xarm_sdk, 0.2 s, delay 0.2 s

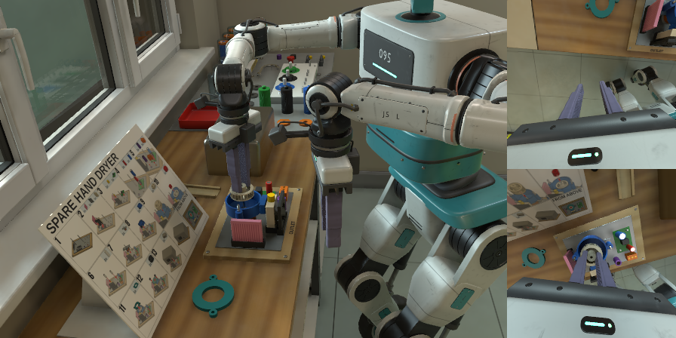R 476 -59 132, 0 0 -100, -82 -57 0, 20. L 398 271 198, 0 0 -100, -26 -97 0, 40. Base. Camera 712 955 764, -22 -84 -50, -95 30 -8
right.set_servo_cartesian([476.0, -58.7, 132.4, -179.8, -0.1, -55.2])
right.set_gripper_position(135)
left.set_servo_cartesian([397.9, 270.6, 197.8, -179.8, 0.2, -15.1])
left.set_gripper_position(267)
base.move(0.0, 0.0, 0.0)

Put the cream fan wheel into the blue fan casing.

right.set_servo_cartesian([475.0, -58.9, 124.4, -179.9, -0.1, -57.9])
right.set_gripper_position(82)
left.set_servo_cartesian([398.7, 270.5, 197.6, -179.8, 0.2, -15.1])
